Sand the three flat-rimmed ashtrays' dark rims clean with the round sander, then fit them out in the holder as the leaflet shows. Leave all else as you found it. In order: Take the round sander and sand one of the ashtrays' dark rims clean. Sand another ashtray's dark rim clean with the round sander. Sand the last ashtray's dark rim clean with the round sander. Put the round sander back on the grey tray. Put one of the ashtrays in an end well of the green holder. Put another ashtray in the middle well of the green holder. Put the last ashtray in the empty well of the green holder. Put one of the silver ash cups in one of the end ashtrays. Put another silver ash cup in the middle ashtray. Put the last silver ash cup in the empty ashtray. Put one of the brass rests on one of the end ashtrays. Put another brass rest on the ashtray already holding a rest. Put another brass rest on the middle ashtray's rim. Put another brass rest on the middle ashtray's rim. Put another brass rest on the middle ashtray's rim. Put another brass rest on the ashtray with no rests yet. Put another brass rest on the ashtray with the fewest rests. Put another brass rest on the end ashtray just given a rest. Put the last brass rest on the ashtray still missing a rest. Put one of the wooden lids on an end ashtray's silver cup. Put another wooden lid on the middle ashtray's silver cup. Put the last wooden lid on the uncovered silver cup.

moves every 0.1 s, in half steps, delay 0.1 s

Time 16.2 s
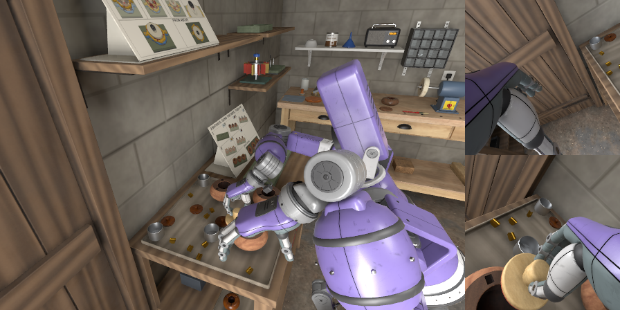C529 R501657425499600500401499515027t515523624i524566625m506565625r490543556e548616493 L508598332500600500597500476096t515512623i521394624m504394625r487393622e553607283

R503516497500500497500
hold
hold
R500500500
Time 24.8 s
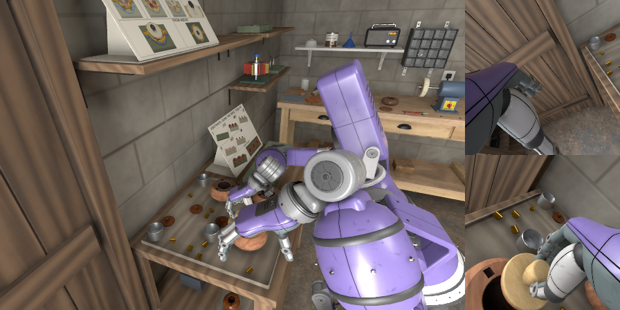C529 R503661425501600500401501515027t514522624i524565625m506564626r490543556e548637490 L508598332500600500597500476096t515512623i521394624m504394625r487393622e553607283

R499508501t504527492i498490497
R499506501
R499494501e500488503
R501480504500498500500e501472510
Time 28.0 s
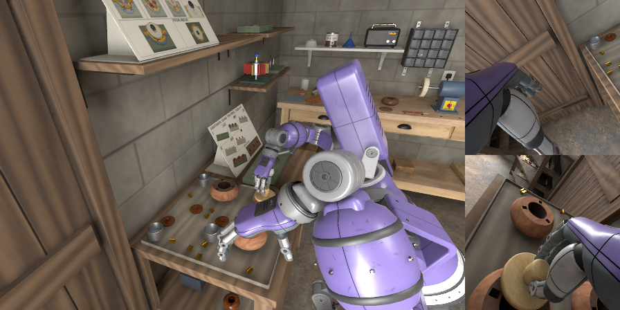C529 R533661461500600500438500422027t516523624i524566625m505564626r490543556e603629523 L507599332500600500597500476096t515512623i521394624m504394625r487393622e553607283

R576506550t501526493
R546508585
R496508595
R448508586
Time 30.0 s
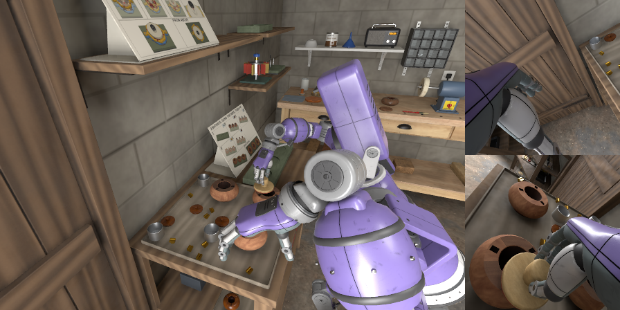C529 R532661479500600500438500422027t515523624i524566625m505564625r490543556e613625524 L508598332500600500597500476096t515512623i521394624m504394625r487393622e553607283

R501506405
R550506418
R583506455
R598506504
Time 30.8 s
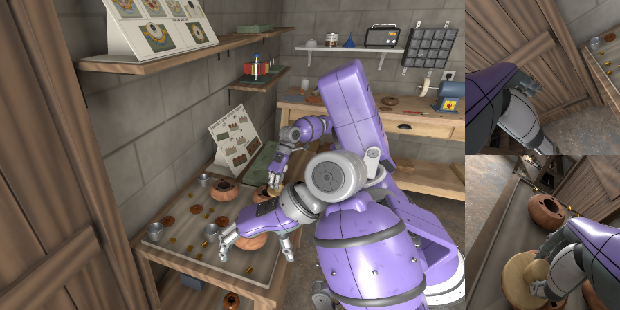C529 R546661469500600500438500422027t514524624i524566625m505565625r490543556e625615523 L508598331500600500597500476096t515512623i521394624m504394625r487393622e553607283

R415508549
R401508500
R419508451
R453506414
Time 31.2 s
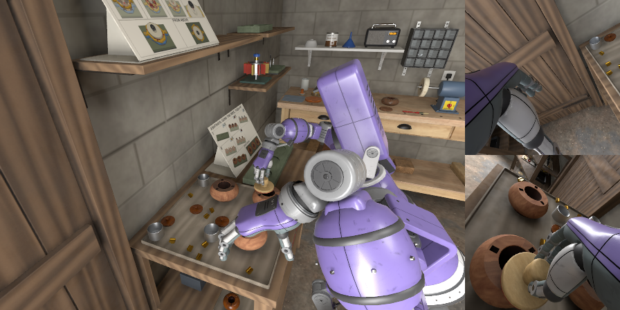C529 R532661479500600500438500422027t516524624i524567625m505564625r490543556e613627524 L508598332500600500597500476096t515512623i521394624m504394625r487393622e553607283

R503506407
R550506418
R583506455
R599508503
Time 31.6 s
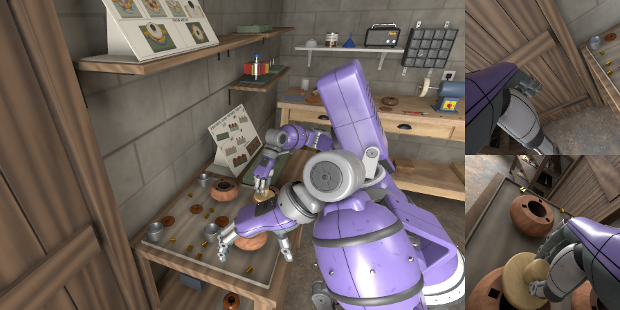C529 R533661461500600501438500422027t516523624i524566625m505564625r490543556e602634522 L507599332500600500597500476096t515512623i521394624m504394625r487393622e553607283

R581508549
R546506585
R494506596
R447506585t501525492i498487496m501487495
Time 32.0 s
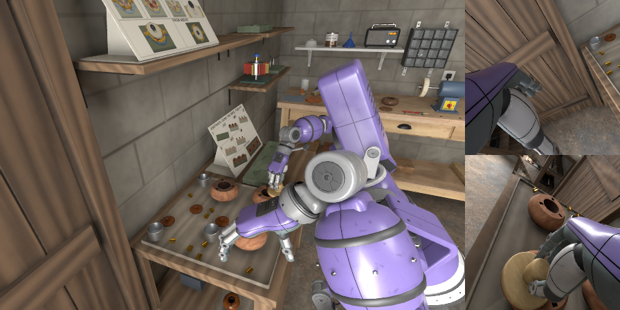C529 R546661472500600500438500422027t516524624i524567625m505564625r490543556e625615523 L508598331500600500597500476096t515512623i521394624m504394625r487393622e553607283

R417508548
R404508500
R419508451
R451506415
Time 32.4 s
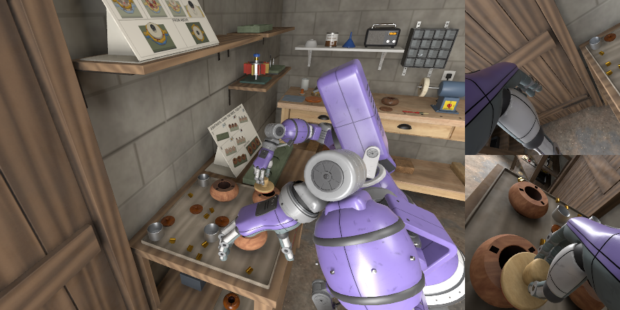C529 R530662478500600499438500422027t516523624i524566625m507564625r490543556e613628524 L508598332500600500597500476096t515512623i521394624m504394625r487393622e553607283

R481506418
R496506453
Ri498489497m499488496
hold
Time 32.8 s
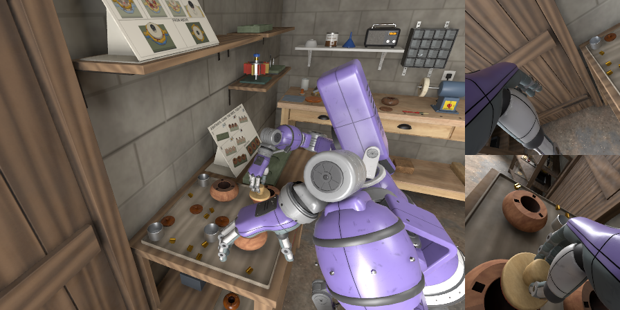C529 R526662465500600501438500422027t515523624i524566625m507564625r490543556e599637521 L508598332500600500597500476096t515512623i521394624m504394625r487393622e553607283

hold
R518506484
R552506462
R581508468
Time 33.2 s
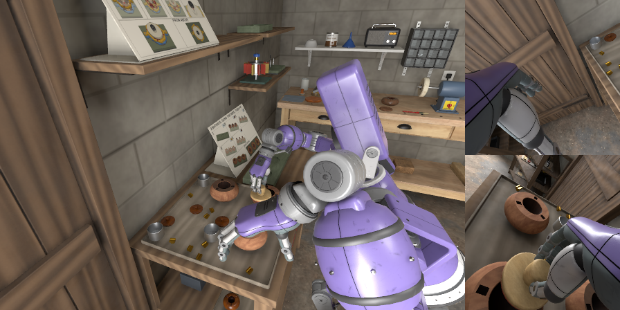C529 R528661463500600500438500422027t514523624i524566625m506564626r490543556e599637521 L507599332500600500597500476096t515512623i521394624m504394625r487393622e553607283

R595508507
R582508550
R546508588
R494506596
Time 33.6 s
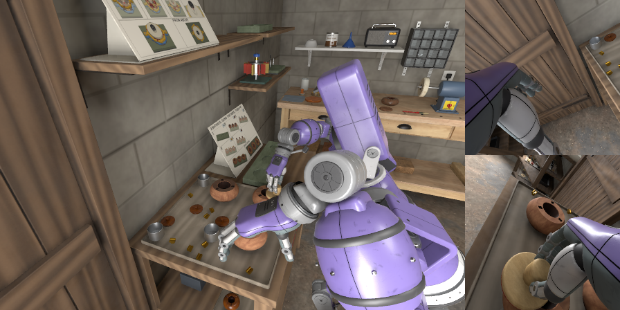C529 R545662467499600500438500422027t514524624i524566625m506565626r490543556e619622524 L508598331500600500597500476096t515512623i521394624m504394625r487393622e553607283

R445506586
R414508547
R402508499
R421508450
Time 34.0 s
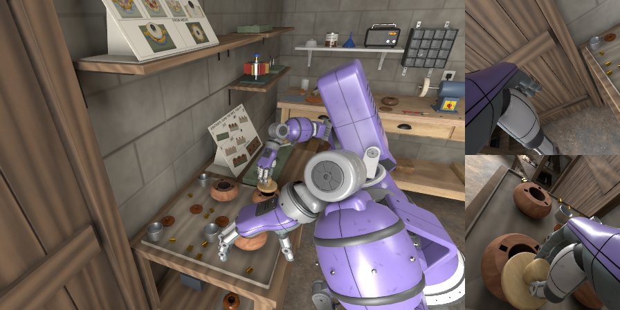C529 R536662480500600500438499422027t515523624i524566625m506564626r490543556e618624524 L508598332500600500597500476096t515512623i521394624m504394625r487393622e553607283

R454508412
R504506405
R553506418
R584508460
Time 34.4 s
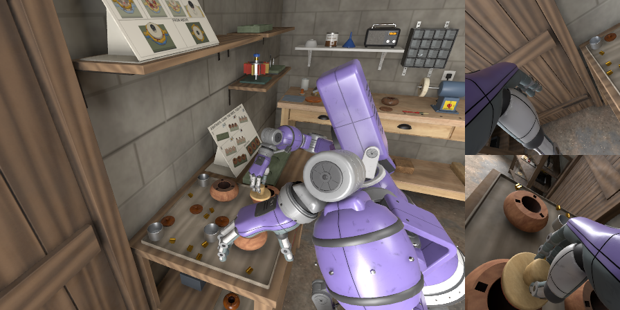C529 R528662464500600500438500422027t514523624i524566625m506564626r490543556e599639521 L507599332500600500597500476096t515512623i521394624m504394625r487393622e553607283

R599508506t504525493m500487495
R582508550
R546506585
R494506596
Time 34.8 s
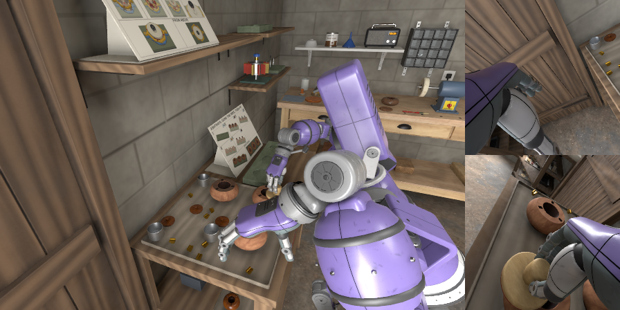C529 R545662467499600500438500422027t516524624i524567625m506565626r490543556e619623524 L508598331500600500597500476096t515512623i521394624m504394625r487393622e553607283

R444506585
R415508546
R402508499
R421508450
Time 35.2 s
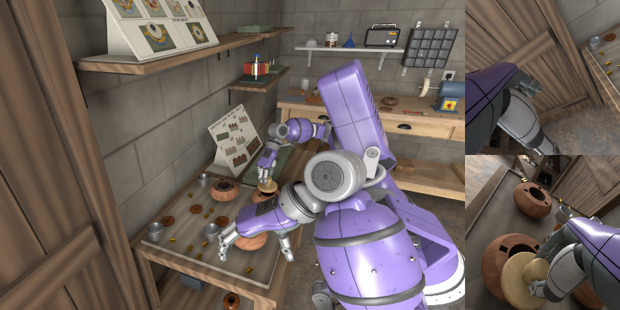C529 R534662480500600499438499422027t517523624i524567625m506564626r490543556e617626524 L508598332500600500597500476096t515512623i521394624m504394625r487393622e553607283

R454508412
R485506420
R497506454
R499506484
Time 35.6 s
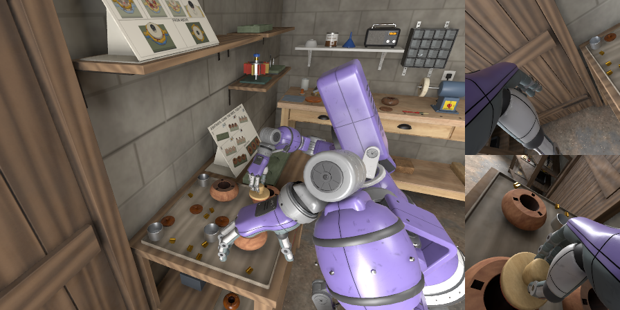C529 R525662467500600500438500422027t516523624i524566625m506564626r490543556e597642520 L508598332500600500597500476096t515512623i521394624m504394625r487393622e553607283

hold
hold
R499492499
R497480500
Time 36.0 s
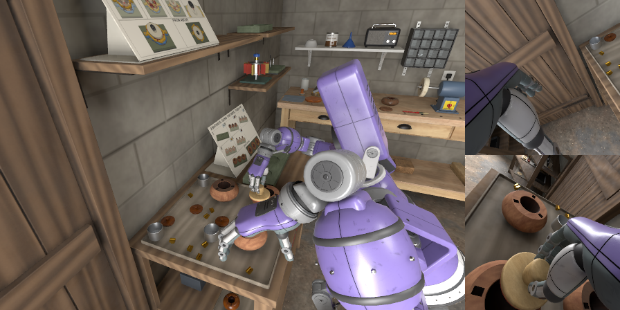C529 R525661465500600500438500422027t516523624i524566625m506564626r490543556e596643519 L508598332500600500597500476096t515512623i521394624m504394625r487393622e553607283

R487474504
R477478507
R447480518
R415478528
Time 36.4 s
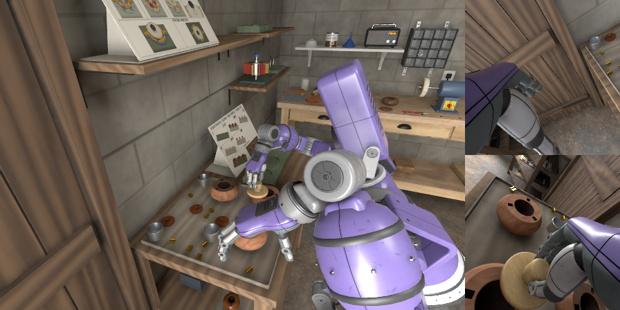C529 R522657466500600500438500422027t516523624i524566625m506564626r490543556e593642518 L508598332500600500597500476096t515512623i521394624m504394625r487393622e553607283

R399480534t501526492
R393488536
R395496535
R396504534
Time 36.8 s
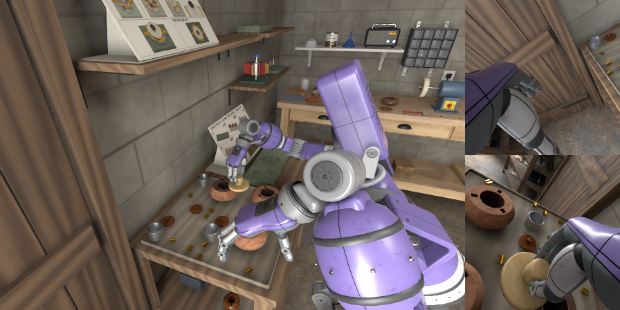C529 R501654473501600500438500422027t516523624i524566625m506564626r490543556e576642512 L507598332500600500597500476096t515512623i521394624m504394625r487393622e553607283

R397514535
R402520534
R432520523
R465518512
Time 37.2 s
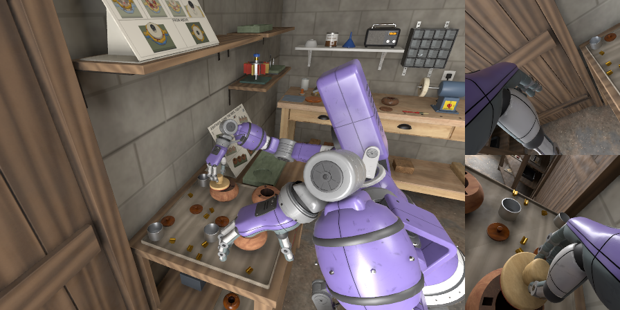C529 R480656480501600499438500422027t516523624i524566625m506564626r490543556e560638503 L507598332500600500597500476096t515512623i521394624m504394625r487393622e553607283

R487516506
R494516503
R497512500
hold
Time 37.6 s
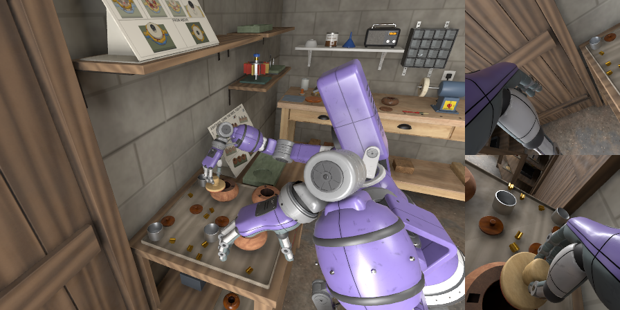C529 R477660481500600500438500422027t516523624i524566625m506564626r490543556e558638500 L508598332500600500597500476096t515512623i521394624m504394625r487393622e553607283

R500500500
hold
R506500497
R537502475
R572506460
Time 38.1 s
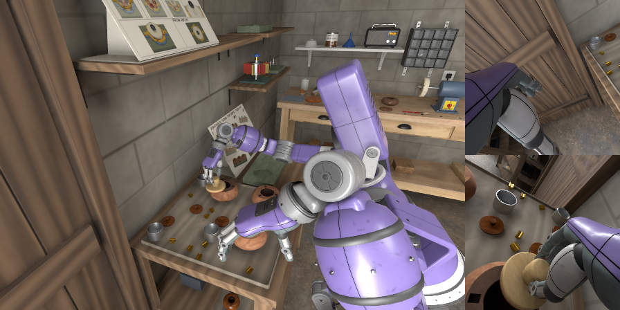C529 R478660481500600500438500422027t516523624i524566625m506564626r490543556e558638501 L507598332500600500597500476096t515512623i521394624m504394625r487393622e553607283

R594508486
R590508529
R560508570
R523510595499500499500
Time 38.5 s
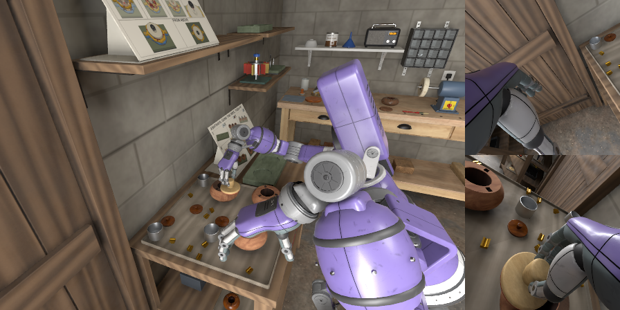C529 R496661481499600501438500422027t516523624i524566625m506564626r490543556e572645509 L508598332500600500597500476096t515512623i521394624m504394625r487393622e553607283

R471510593
R429510571
R404510521
R407508473
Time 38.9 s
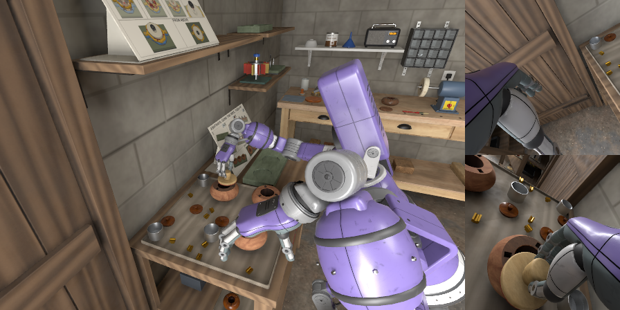C529 R488662496500600499438499422027t516523624i524567625m506564626r490543556e570641509 L508598332500600500597500476096t515512623i521394624m504394625r487393622e553607283

R436508428
R476508407
R528508411
R570508435
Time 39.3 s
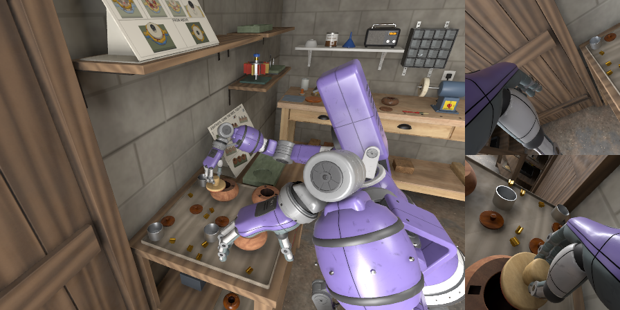C529 R478662482500600500438500422027t515523624i524566625m506564626r490543556e558639501 L507599332500600500597500476096t515512623i521394624m504394625r487393622e553607283

R593508481m499487494
R590510529
R564510572
R524508596
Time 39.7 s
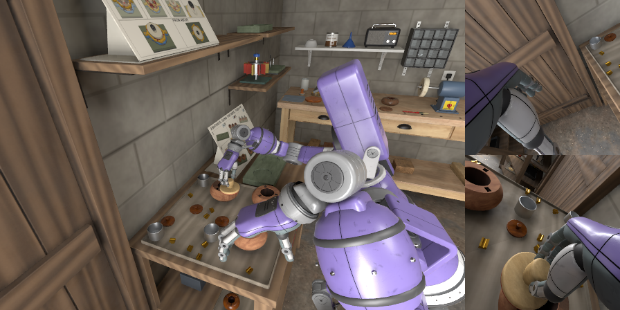C529 R496662480499600500438499422027t515524624i524567625m506564626r490543556e572646508 L508598331500600500597500476096t515512623i521394624m504394625r487393622e553607283

R472510592
R429510571
R408510520
R405508475
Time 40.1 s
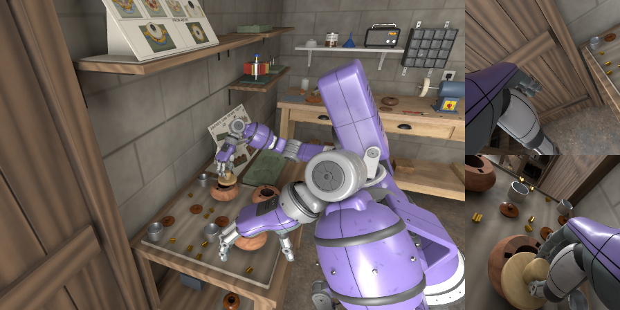C529 R489662496500600499438499422027t516524624i524567625m506564625r490543556e570642509 L508598332500600500597500476096t515512623i521394624m504394625r487393622e553607283

R433508428
R474508405
R528508411
R569508433
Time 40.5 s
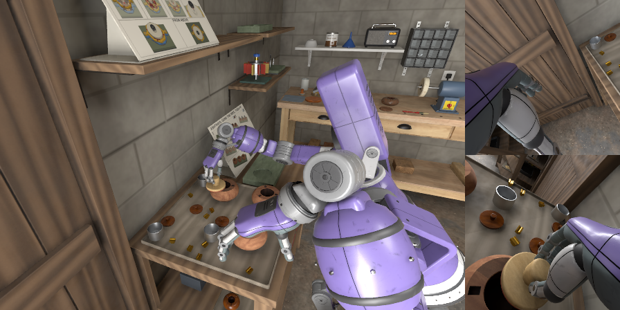C529 R478662482500600500438500422027t515524624i524567625m505564625r490543556e558640500 L507599332500600500597500476096t515512623i521394624m504394625r487393622e553607283

R593508481
R593510529
R561510571
R523510595
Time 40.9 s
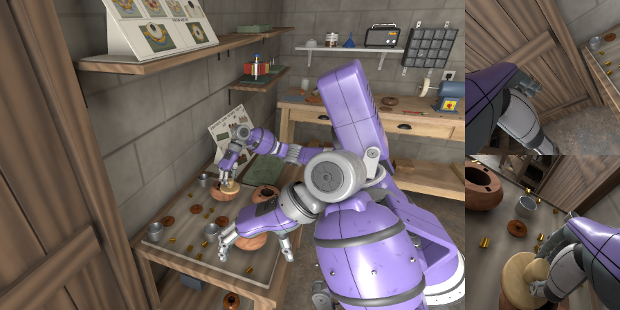C529 R494662479499600500437499422027t515524624i524567625m505564625r490543556e572647508 L508598331500600500597500476096t515512623i521394624m504394625r487393622e553607283

R471510593
R431510573
R407510522
R408508472
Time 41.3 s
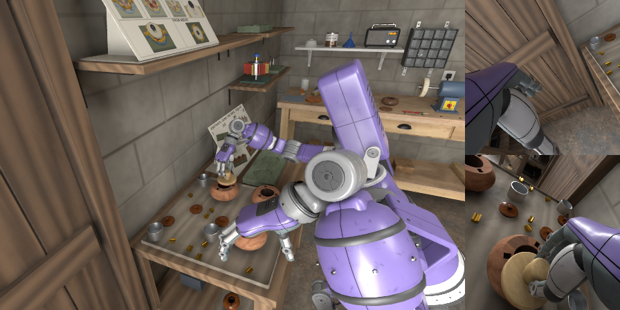C529 R488662497500600499438499422027t516524624i524567625m505564625r490543556e569643508 L508598332500600500597500476096t515512623i521394624m504394625r487393622e553607283

R435508430
R474508405t500525493
R528508411
R570508432
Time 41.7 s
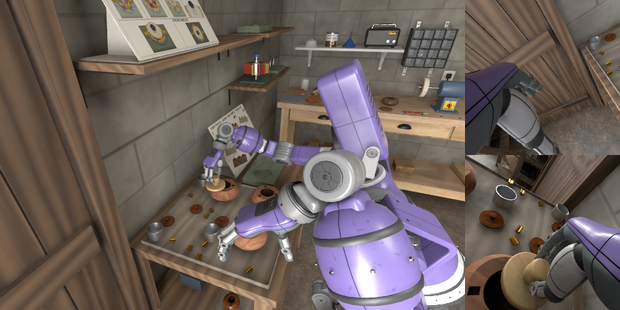C529 R478662482500600500438500422027t514523624i524566625m505564625r490543556e558640500 L507598332500600500597500476096t515512623i521394624m504394625r487393622e553607283

R593508481
R592510528t504525492
R564510572
R524510596
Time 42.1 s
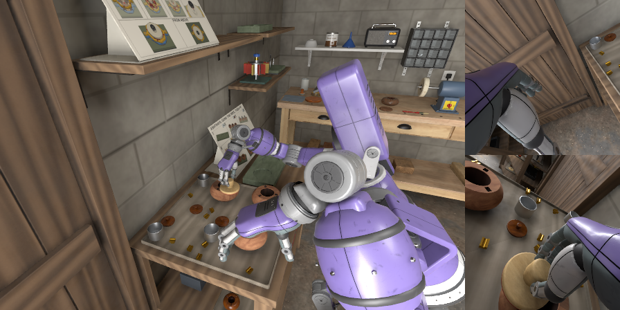C529 R496662480498600500437499422027t513524624i524566625m505565625r490543556e571648507 L508598331500600500597500476096t515512623i521394624m504394625r487393622e553607283

R469510592
R430510568
R407510522
R405510475
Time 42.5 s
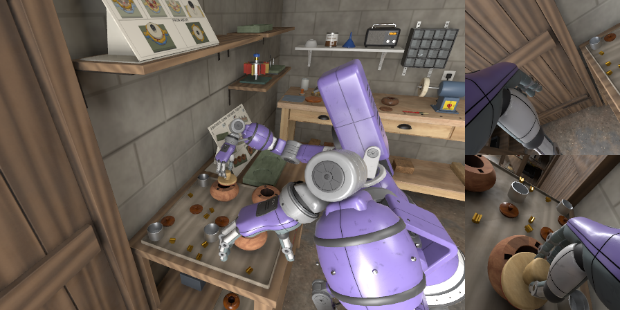C529 R488662496500600499438499422027t515524624i524567625m506564625r490543556e569643508 L508598332500600500597500476096t515512623i521394624m504394625r487393622e553607283

R435510430
R468508408
R492508434
hold
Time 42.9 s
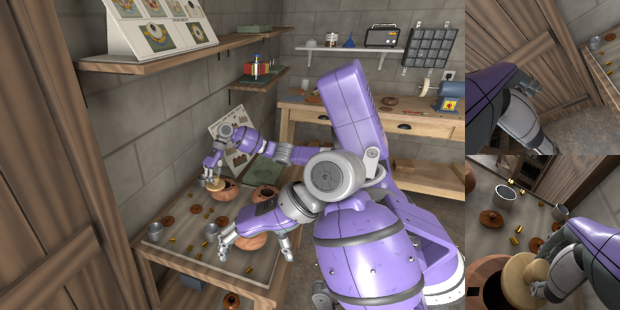C529 R477662483500600500438500422027t515523624i524566625m505564625r490543556e557641499 L508598332500600500597500476096t515512623i521394624m504394625r487393622e553607283

R499508496
hold
R506508495
R537508475
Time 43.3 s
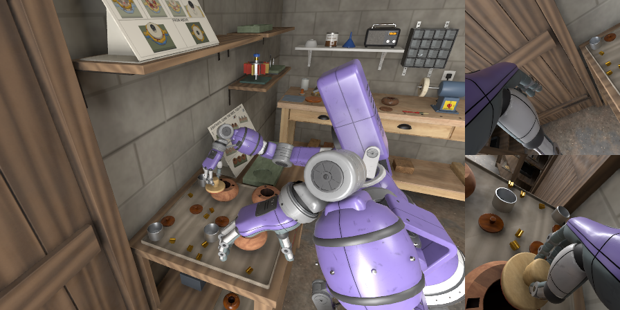C529 R477662481499600500437500422027t514523624i524566625m505564625r490543556e557642498 L508598332500600500597500476096t515512623i521394624m504394625r487393622e553607283

R573508462
R596510487
R595510531
R561508574
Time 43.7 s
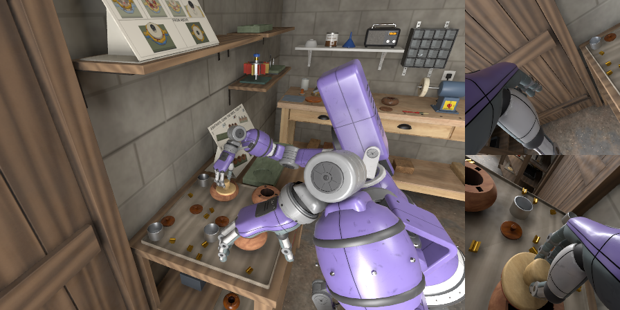C529 R492662478498600500438499422027t514523624i524566625m505564625r490543556e567648504 L508598331500600500597500476096t515512623i521394624m504394625r487393622e553607283

R520510597
R468510593
R430510565
R404510519
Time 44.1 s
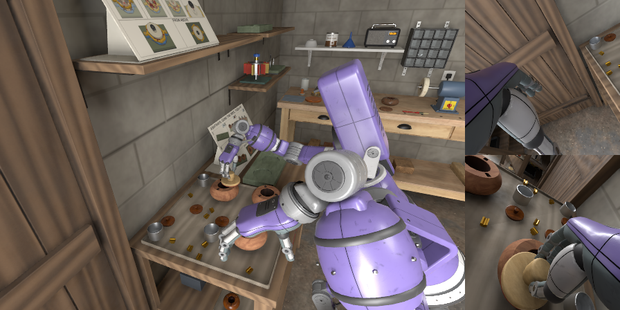C529 R493662495499600499438499422027t515523624i524567625m505564625r490543556e573646509 L508598332500600500597500476096t515512623i521394624m504394625r487393622e553607283

R407510471
R438508427
R480508405
R532508413
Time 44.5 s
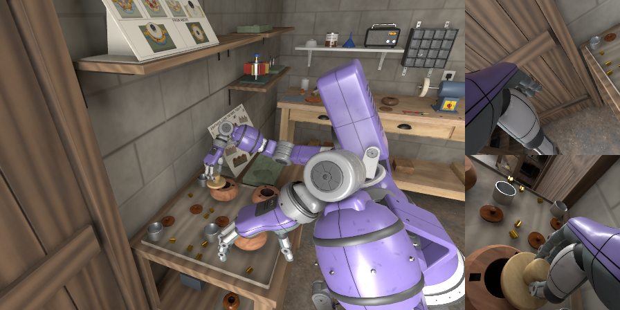C529 R478662490500600499438500422027t515523624i524566625m505564625r490543556e557640499 L508598332500600500597500476096t515512623i521394624m504394625r487393622e553607283

R572510436
R593510484
R593510529
R560510573
